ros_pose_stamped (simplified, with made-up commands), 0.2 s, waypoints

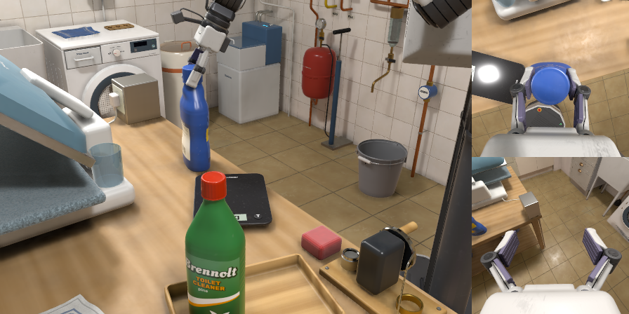R 606 -227 449, 80 38 -45, 44 -90 2, 96. L 625 353 240, 39 27 -88, 57 -82 0, 48. Camera 159 1383 589, 29 -85 -45, -95 -32 0
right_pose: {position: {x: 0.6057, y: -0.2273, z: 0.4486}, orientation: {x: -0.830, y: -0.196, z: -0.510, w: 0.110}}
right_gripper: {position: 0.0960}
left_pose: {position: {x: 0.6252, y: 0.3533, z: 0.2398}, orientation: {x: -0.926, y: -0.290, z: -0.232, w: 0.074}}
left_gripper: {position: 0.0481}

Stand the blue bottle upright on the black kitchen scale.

right_pose: {position: {x: 0.6059, y: -0.2273, z: 0.4484}, orientation: {x: -0.830, y: -0.196, z: -0.511, w: 0.110}}
left_pose: {position: {x: 0.6251, y: 0.3540, z: 0.2438}, orientation: {x: -0.926, y: -0.290, z: -0.232, w: 0.073}}
left_gripper: {position: 0.0420}
